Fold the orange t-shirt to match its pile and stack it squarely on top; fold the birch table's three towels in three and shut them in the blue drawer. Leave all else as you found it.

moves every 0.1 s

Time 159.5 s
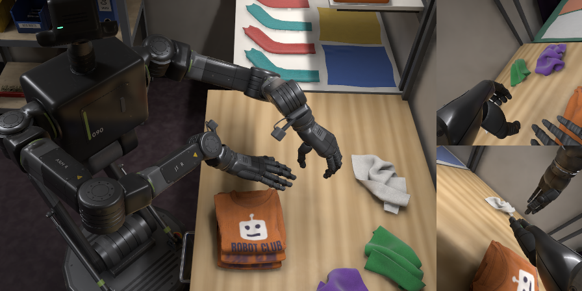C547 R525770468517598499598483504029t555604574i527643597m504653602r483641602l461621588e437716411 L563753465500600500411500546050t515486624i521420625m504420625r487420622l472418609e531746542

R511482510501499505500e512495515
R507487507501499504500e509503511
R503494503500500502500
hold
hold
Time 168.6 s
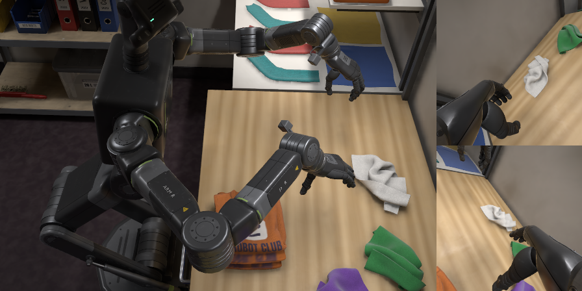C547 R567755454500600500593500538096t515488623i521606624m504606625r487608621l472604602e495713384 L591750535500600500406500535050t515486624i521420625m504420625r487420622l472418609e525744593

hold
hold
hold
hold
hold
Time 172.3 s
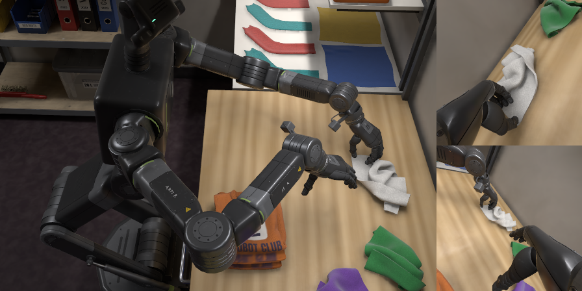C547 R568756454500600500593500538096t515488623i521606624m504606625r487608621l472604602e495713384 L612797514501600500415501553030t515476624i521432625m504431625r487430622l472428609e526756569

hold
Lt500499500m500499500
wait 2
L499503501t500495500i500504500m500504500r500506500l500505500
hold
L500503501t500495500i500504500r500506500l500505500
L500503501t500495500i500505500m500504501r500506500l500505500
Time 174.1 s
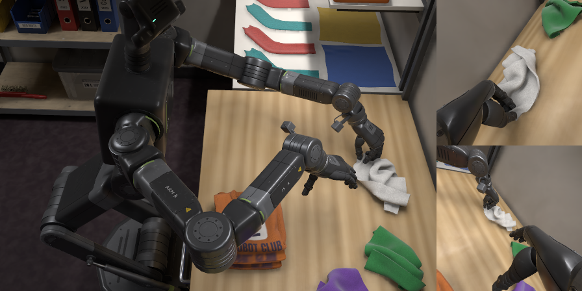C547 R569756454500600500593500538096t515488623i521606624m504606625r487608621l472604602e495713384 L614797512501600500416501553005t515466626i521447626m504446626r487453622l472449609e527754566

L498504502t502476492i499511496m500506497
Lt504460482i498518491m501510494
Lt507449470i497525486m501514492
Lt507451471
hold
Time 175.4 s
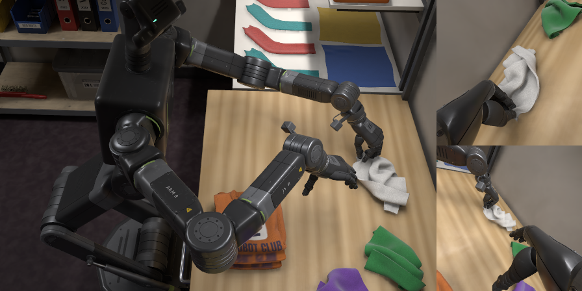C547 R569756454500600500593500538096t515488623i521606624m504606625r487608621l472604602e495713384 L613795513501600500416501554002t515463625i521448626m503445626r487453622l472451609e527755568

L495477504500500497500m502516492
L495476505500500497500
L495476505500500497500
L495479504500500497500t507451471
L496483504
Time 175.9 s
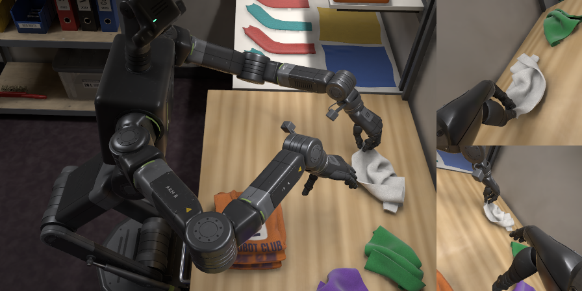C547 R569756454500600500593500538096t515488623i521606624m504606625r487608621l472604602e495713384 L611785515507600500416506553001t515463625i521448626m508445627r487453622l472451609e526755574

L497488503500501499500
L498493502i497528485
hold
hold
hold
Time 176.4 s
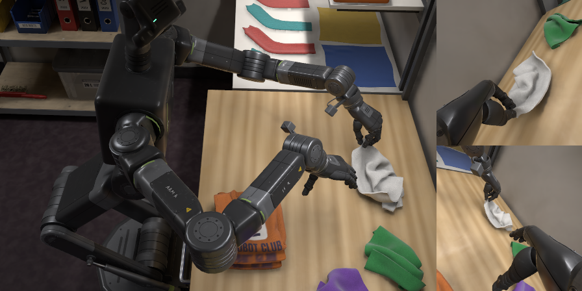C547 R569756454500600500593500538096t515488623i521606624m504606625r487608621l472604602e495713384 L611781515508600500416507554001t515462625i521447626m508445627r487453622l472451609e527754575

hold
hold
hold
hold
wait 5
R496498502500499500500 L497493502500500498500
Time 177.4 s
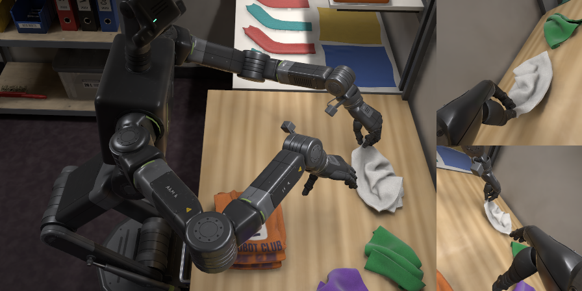C547 R569756454500600500593500538096t515488623i521606624m504606625r487608621l472604602e495713384 L611782515508600500416507554001t515462625i521447626m508445627r487453622l472451609e527754575

R493498502500498500500 L496486504499500497500
R490497503500497500500 L493479506499500496500
R487496504500497500500 L491473506500500495500
R485496505500496500500 L489468507500500493500
R484496505500495500500 L488465508499499493500
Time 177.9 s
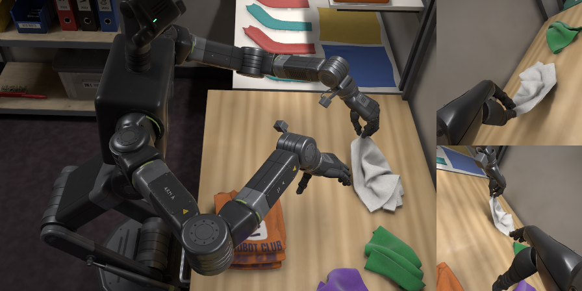C547 R564755455500600500591500542096t515488623i521606624m504606625r487608621l472604602e493713383 L608771517516599500417514554001t515462625i521447626m508445627r487453622l472451609e526754580

R483496504500495500500 L487465509499500493500m497517491
R483496504500495500500 L486465508500500493500
R484496504499495500500 L486465509500500493500
R484497505499495500500 L485466508499500493500e498492515
R484497505500495500500 L485466509499500492500
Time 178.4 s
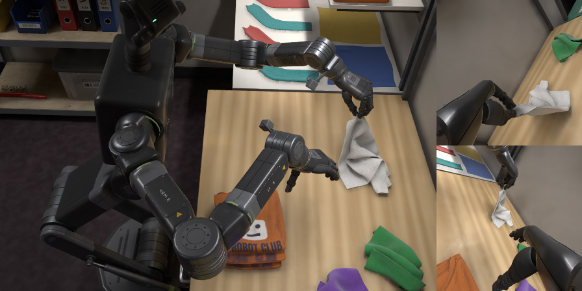C547 R556753457500600500586500550096t515488623i521606624m504606625r487608621l472604602e489713380 L602754521528596499419525553001t516462625i521447626m510445627r487453622l472451609e524751588

R484497504500495500500 L484467508500500492500
R484497503500495500500 L483466508500500492500
R484497503500495500500 L483466508499500492500
R485496503500495500500 L482467509499500492500
R485497504500495500500 L482468509500500492500
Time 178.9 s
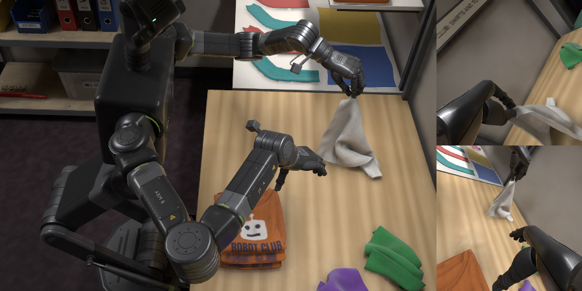C547 R548752458500600500582500558096t515488623i521606624m504606625r487608621l472604602e486713378 L594737525542591498423537553001t516462625i521447627m510444627r487453622l472451609e523748594

R486497504500495500500 L481468509500500492500
R486497504500495500500 L480469508500500492500
R485497503500495500500 L479469508499500491500
R485497503500495500500 L479469508499500491500
R486497503500495500500 L478469509500500492500
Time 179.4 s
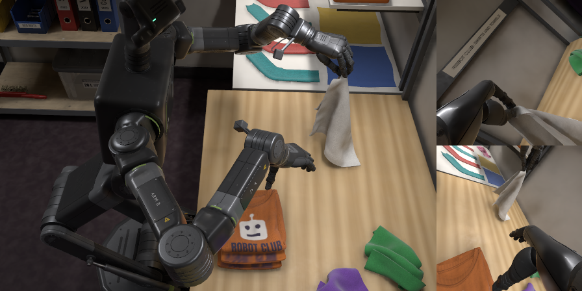C547 R541751460501600500576500565096t515488623i521606624m504606625r487608621l472604602e482713377 L585722529555583497430548552001t516461625i521446627m510444627r487453622l472451609e522744599

R486497503500495501500 L477469509500500492500
R486497503500495501500 L477470509500500492500
R486498503500495500500 L477471508500500492500
R487498503500495500500 L478473508499500492500
R488498502500495500500e494496498 L479476507499500493500
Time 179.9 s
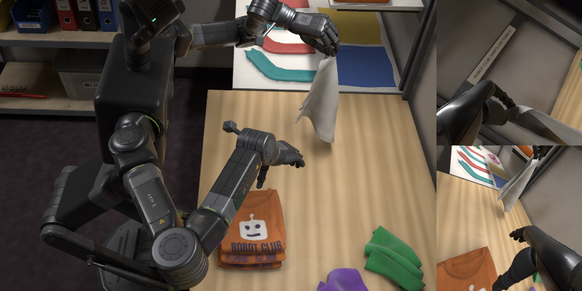C547 R535751461500600500571500571096t515488623i521606624m504606625r487608621l472604602e480714376 L576708533565576497436557552001t516461625i521446627m510444627r487453622l472451609e521739603

R491498501e495497498 L483481506500500494500
R493498501500498500500 L487485504500500496500
L493492503500500498500
R499498501500499500500
hold
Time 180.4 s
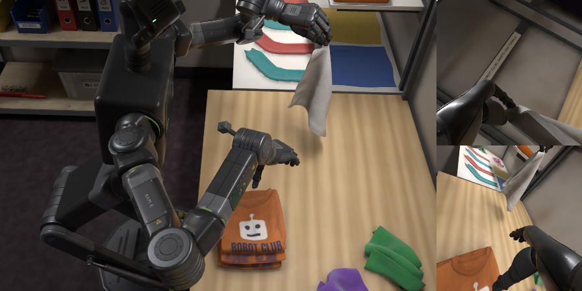C547 R532750461500600500568500574096t515488623i521606624m504606625r487608621l472604602e478713375 L570701535571571497441562552001t516461625i521446627m510443628r487453622l472451609e522737604

hold
hold
hold
hold
hold
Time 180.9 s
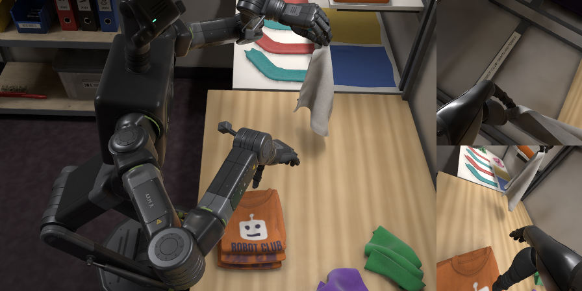C547 R532750461500600500567500574096t515488623i521606624m504606625r487608621l472604602e478713375 L570701535571571497441561552001t516461625i521446627m510443628r487453622l472451609e522737604

hold
hold
hold
hold
hold
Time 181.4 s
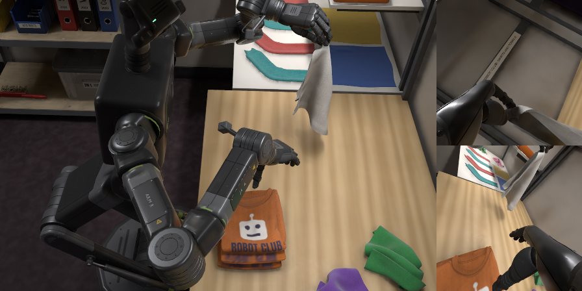C547 R532750461500600500567500574096t515488623i521606624m504606625r487608621l472604602e478713375 L570701535571571497441561552001t516461625i521446627m510443628r487453622l472451609e522737604

hold
hold
hold
hold
hold
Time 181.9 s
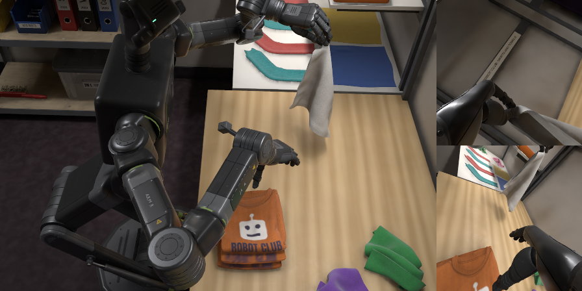C547 R532750461500600500567500574096t515488623i521606624m504606625r487608621l472604602e478713375 L570701535571571497441561552001t516461625i521446627m510443628r487453622l472451609e522737604

hold
hold
hold
hold
hold
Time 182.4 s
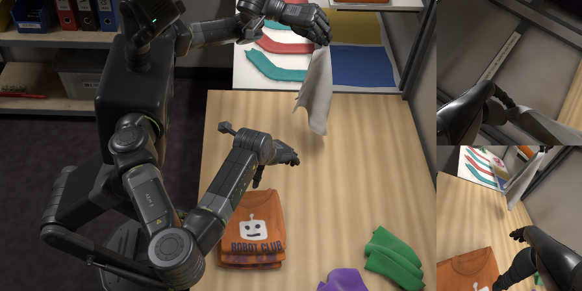C547 R532750461500600500567500574096t515488623i521606624m504606625r487608621l472604602e478713375 L570701535571571497441561552001t516461625i521446627m510443628r487453622l472451609e522737604

hold
hold
hold
hold
hold
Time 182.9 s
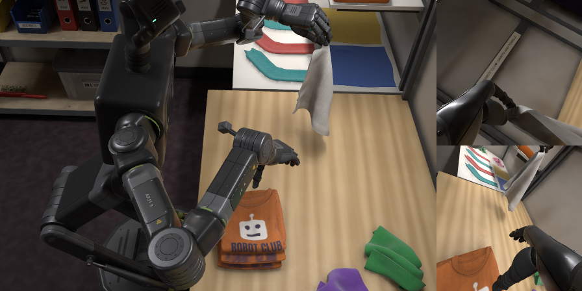C547 R532750461500600500567500574096t515488623i521606624m504606625r487608621l472604602e478713375 L570701535571571497441561552001t516461625i521446627m510443628r487453622l472451609e522737604

hold
hold
hold
hold
hold
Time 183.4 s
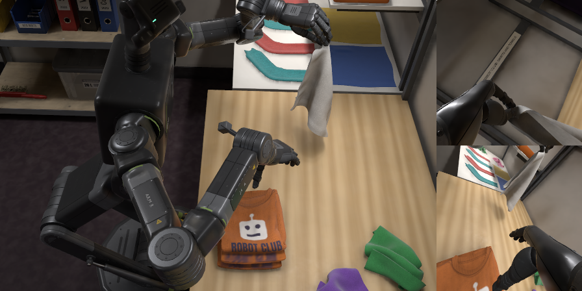C547 R532750461500600500567500574096t515488623i521606624m504606625r487608621l472604602e478713375 L570701535571571497441561552001t516461625i521446627m510443628r487453622l472451609e522737604

hold
hold
hold
hold
hold
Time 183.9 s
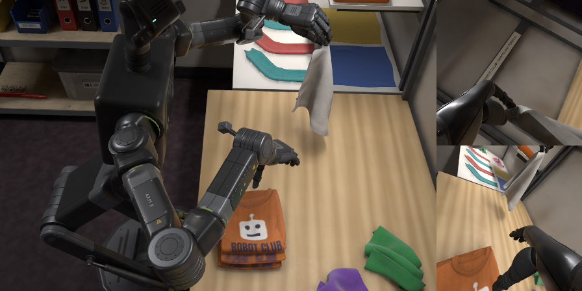C547 R532750461500600500567500574096t515488623i521606624m504606625r487608621l472604602e478713375 L570701535571571497441561552001t516461625i521446627m510443628r487453622l472451609e522737604

hold
hold
hold
hold
hold
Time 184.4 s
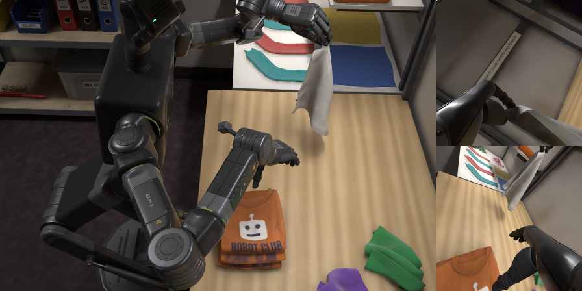C547 R532750461500600500567500574096t515488623i521606624m504606625r487608621l472604602e478713375 L570701535571571497441561552001t516461625i521446627m510443628r487453622l472451609e522737604

hold
hold
hold
hold
hold
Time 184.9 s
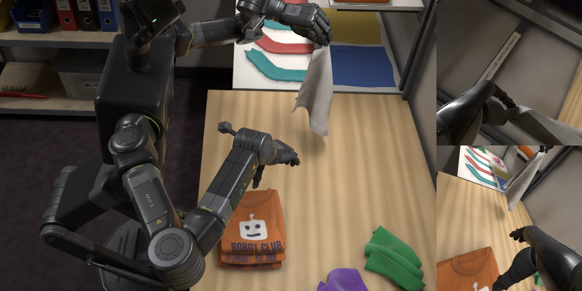C547 R532750461500600500567500574096t515488623i521606624m504606625r487608621l472604602e478713375 L570701535571571497441561552001t516461625i521446627m510443628r487453622l472451609e522737604

hold
hold
hold
hold
hold
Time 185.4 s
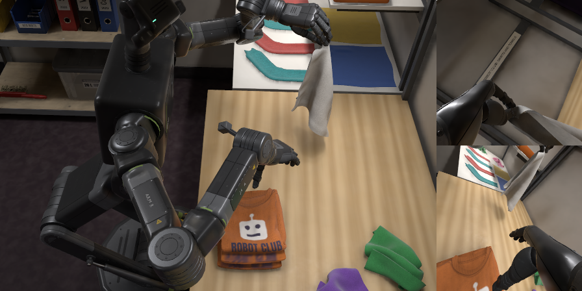C547 R532750461500600500567500574096t515488623i521606624m504606625r487608621l472604602e478713375 L570701535571571497441561552001t516461625i521446627m510443628r487453622l472451609e522737604

hold
hold
hold
hold
hold
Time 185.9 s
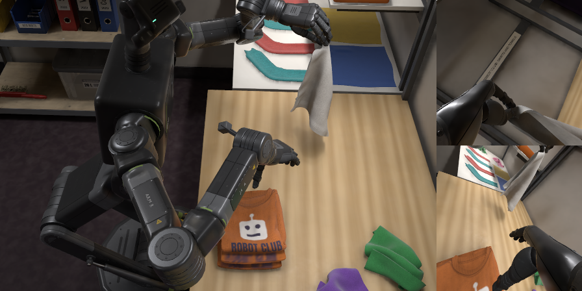C547 R532750461500600500567500574096t515488623i521606624m504606625r487608621l472604602e478713375 L570701535571571497441561552001t516461625i521446627m510443628r487453622l472451609e522737604

hold
hold
hold
hold
hold
hold
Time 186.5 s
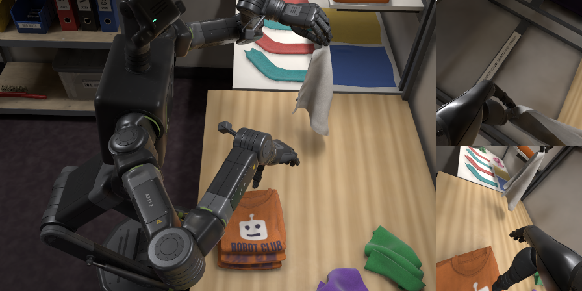C547 R532750461500600500567500574096t515488623i521606624m504606625r487608621l472604602e478713375 L570701535571571497441561552001t516461625i521446627m510443628r487453622l472451609e522737604

L499499500
hold
L501499499 B498501500
L502499498 B497502500
L502498497 B496503500
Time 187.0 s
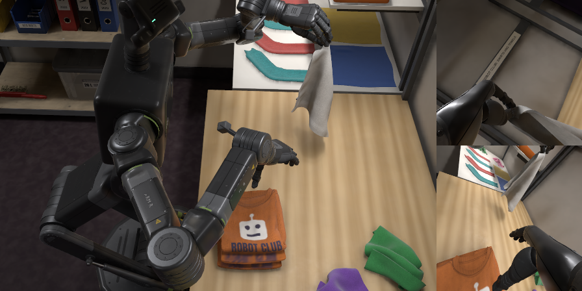C547 R532750461500600500567500574096t515488623i521606624m504606625r487608621l472604602e478713376 L570701534571571497441561552001t516461625i521446627m510443628r487453622l472451609e521737604

L503498497 B495504500
L505499496 B493505500
L506499496 B493505500
L507499495 B492505500
L509499493 B491506500
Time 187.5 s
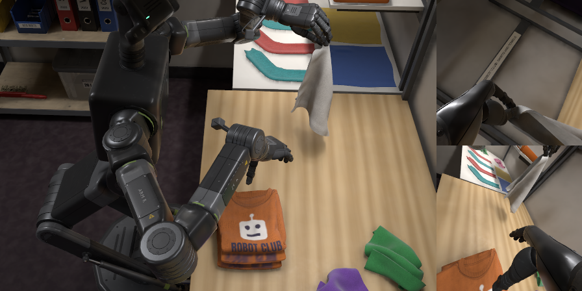C547 R528750464500600500567500574096t515488623i521606624m504606625r487608621l472604602e474713378 L570701535571571497441561552001t516461625i521446627m510443628r487453622l472451609e519737604

L509499492 B490507500
L509498493 B490508500
L509499493 B489508500
L511499492 B488508501
L511499491 B488508501
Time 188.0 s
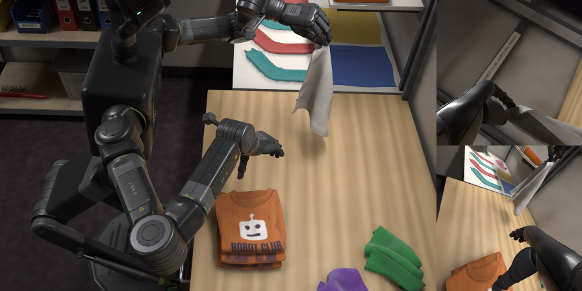C547 R522750469500600500567500574096t515488623i521606624m504606625r487608621l472604602e469713383 L570701535571571497440561552001t516461625i521446627m510443628r487453622l472451609e516736604

L512498490500501499500 B488509500
L512499489 B487510500
L513499490 B486510500
L512499490e504496491 B486510500
L512498490 B487509500
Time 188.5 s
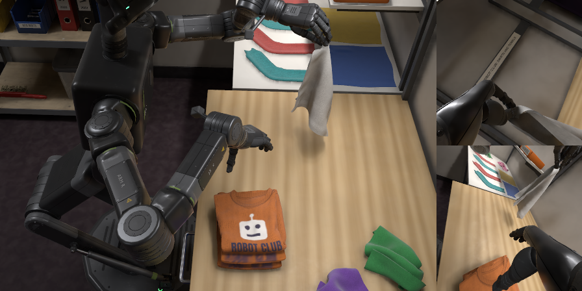C547 R515750475500600500567500574096t515488623i521606624m504606625r487608621l472604602e462713388 L569701535571570497441561553001t516461625i521446627m510443628r487453622l472451609e511736605

L513499490 B486509500
L514500489 B486510500
L513499489 B486510500
L512498491 B487509500
L512498491 B487509501
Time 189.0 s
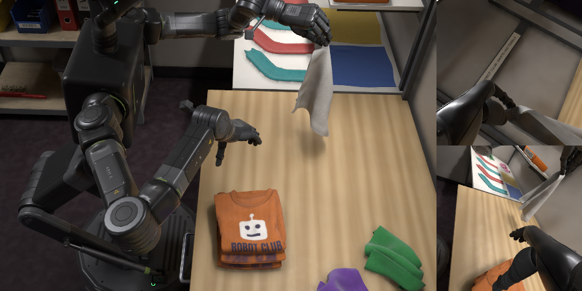C547 R508750480500600500567500574096t515488623i521606624m504606625r487608621l472604602e455713394 L570701535571570497441562553001t516461625i521446627m510443628r487453622l472451609e506734605

L512498490 B487509501
L512499490 B488509500
L510499492 B489509500
L511499492 B489508500
L510499493 B489507500
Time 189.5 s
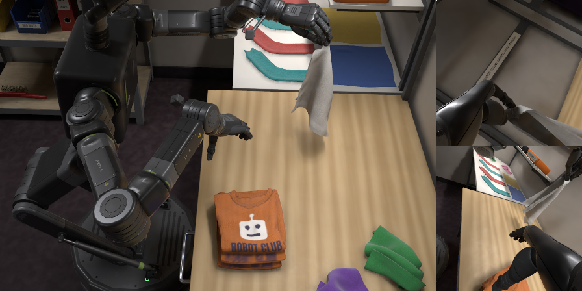C547 R503750485500600500567500574096t515488623i521606624m504606625r487608621l472604602e449713399 L570701535571571497441561552001t516461625i521446627m510443628r487453622l472451609e502733605

L508498493 B490507500
L507498493 B491506500
L507499495 B492506500
L507499495 B493505500
L506499496 B494504500
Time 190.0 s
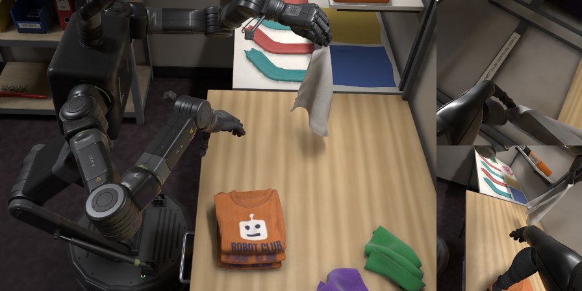C547 R498750488500600500567500574096t515488623i521606624m504606625r487608621l472604602e444713402 L570701535571570497441562552001t516461625i521446627m510443628r487453622l472451609e498732605

L504499497 B495504500
L503499497 B496503500
L502498499 B497502500
B497501500
hold
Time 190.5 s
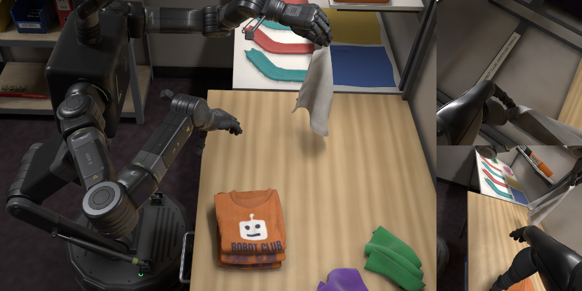C547 R496751490500600500567500574096t515488623i521606624m504606625r487608621l472604602e442713404 L570701534571570497441562552001t516461625i521446627m510443628r487453622l472451609e496731604

hold
hold
hold
hold
hold
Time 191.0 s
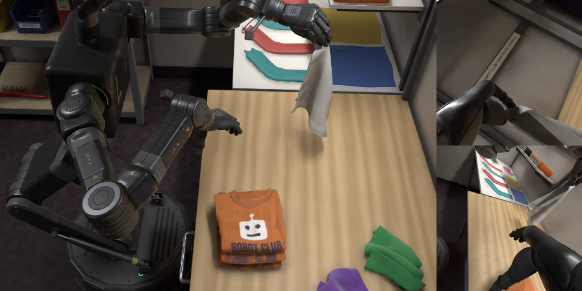C547 R496751490500600500567500574096t515488623i521606624m504606625r487608621l472604602e442713404 L570701534571570497441562552001t516461625i521446627m510443628r487453622l472451609e496731604

hold
hold
hold
hold
hold
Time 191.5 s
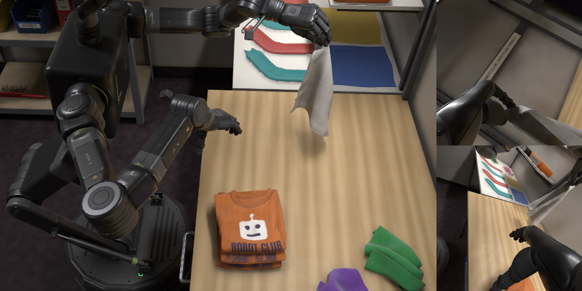C547 R496750490500600500567500574096t515488623i521606624m504606625r487608621l472604602e442713404 L570701534571570497441562552001t516461625i521446627m510443628r487453622l472451609e496731604

R501499501502502500500t500503501i500496501m500496500r500495500l501498501
R504499500504503500500t500509501i500491501m500490500r500490500l501494504
R507499499506505500500t500511501i500486501m500488500r500487500l501492504
R509499499508507500500t500512500i500488500m500488500r500487500
R511499499510509500500t500511500i500489500m500488500r500487500l500493503
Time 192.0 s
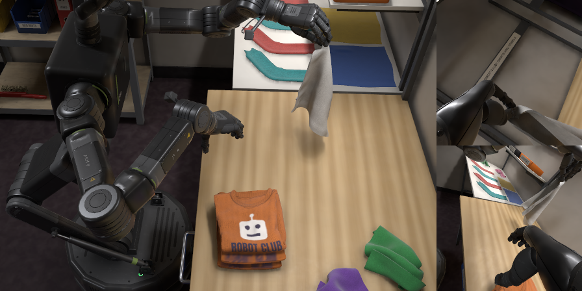C547 R499751489500600510573493568075t515501624i521590625m504592625r487591621l473593608e440714403 L570701534571570497441562552001t516461625i521446627m510443628r487453622l472451609e496731604

R512499500511509501500t500512500i500488500m500488500r500487500l499492502
R513499500511509501500t500513500i500488500m500488500r500488500l499488501
R514499500511510500500t500512500i500488500m500488500r500488500l500489500
R513499500511510500500t500510500i500495500m500489500r500495500
R513500500512510500500t500508500i500495500m500495500r500495500
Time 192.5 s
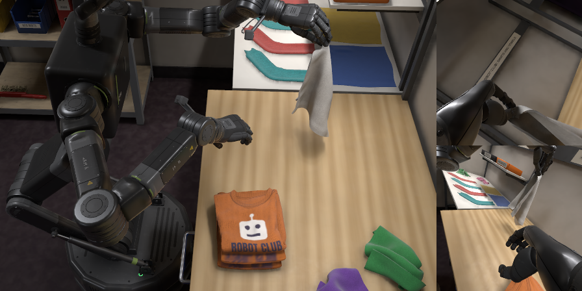C547 R506750490502596529583483553040t515519624i521575626m504573625r487575621l473578609e437717402 L570701534571570497441562552001t516461625i521446627m510443628r487453622l472451609e496731604

R513500500512510500500t500502500i500497500m500497500r500497500l500496500
R513500501511510500500t500499500i500499500l500496500
R513500502511509500500t500507498i500495499m500496499
R513500502511509500500t500502500i500499500m500499500
R513500502512510501500t500507499i500496499m500498499
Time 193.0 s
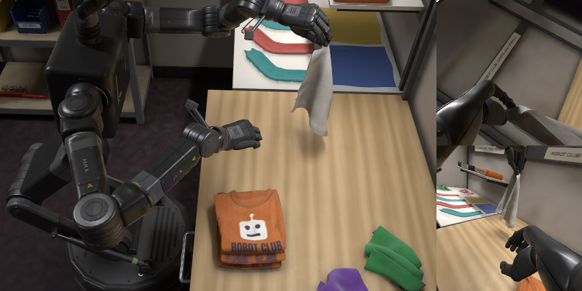C547 R514751491508588547591474534031t515524624i521570625m504570625r487572621l473574609e436719401 L570701534571570497441562552001t516461625i521446627m510443628r487453622l472451609e496731604

R513500502512510500500t500498501i500501501m500501501
R512500503511510500500i500501500m500501500
R512500503511509500500
R513500504511509501500i500501500
R514500504512510500500
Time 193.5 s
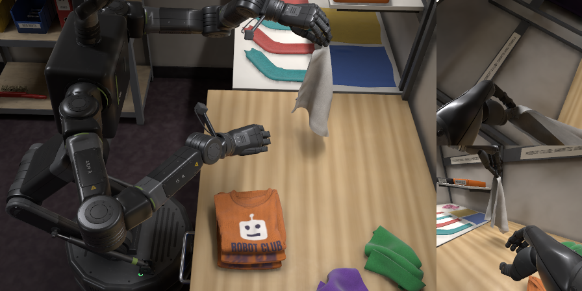C547 R521751492515577562595471513034t515523625i521571625m504571625r487572621l473574609e437722401 L570701534571570497441562552001t516461625i521446627m510443628r487453622l472451609e496731604

R513500504512510500500
R512501504511510500500
R513501505511510501500
R513501506512510501500
R513500506512510500500
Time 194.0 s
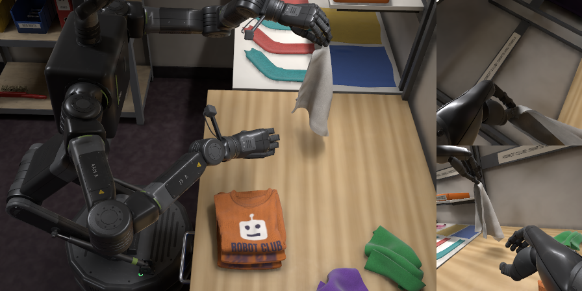C547 R529751495526564573595472490034t515523625i521571625m504571625r487572621l473574609e440728403 L570701534571570497441562552001t516461625i521446627m510443628r487453622l472451609e496731604

R513501506511510500500e509516506
R513501506511510500500
R513500507511510501500
R513501508512510501500
R514501508512510500500
